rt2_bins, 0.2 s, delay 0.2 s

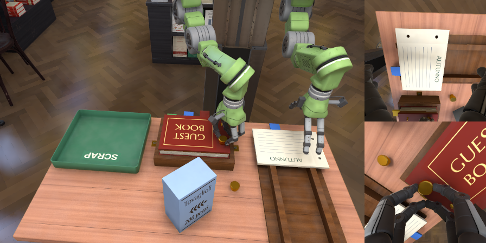R 453 -37 936, 0 0 -100, -71 -70 0, 23, tips 19 -19 146, 18 20 146, -18 5 141, -18 -5 141. L 436 205 977, 0 0 -100, 100 4 0, 126, tips 18 100 127, 18 -102 129, -18 -102 129, -18 102 129. Base. Camera 1090 -114 1609, -71 -9 -69, -12 99 0

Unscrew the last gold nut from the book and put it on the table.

0 128 122 128 128 126 217 238 128 128 128 128 128 128 128 128 128 128 128 128 128 128 128 128 128 128 0 128 128 128 128 128 128 128 128 128 128 128 128 128 128 128
